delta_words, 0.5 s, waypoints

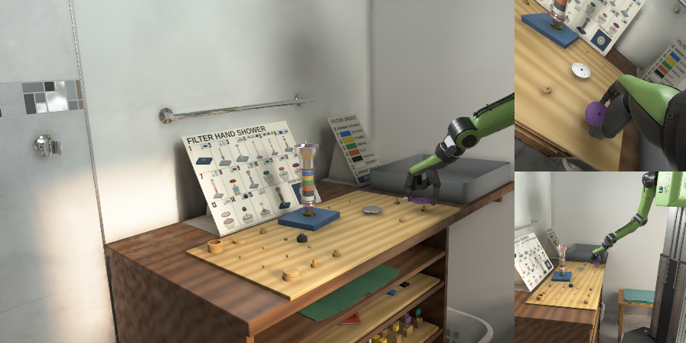R 454 379 1272, 0 100 0, -72 0 70, 33, tips 15 14 124, 15 81 125, 7 43 69, -10 40 61. Base. Camera 427, -1 21 98, 100 6 0

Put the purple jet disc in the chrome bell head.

R left 92 up 87 away 1 cw 10 close 15t500512499i501488499m500500496r500500497 B500500500
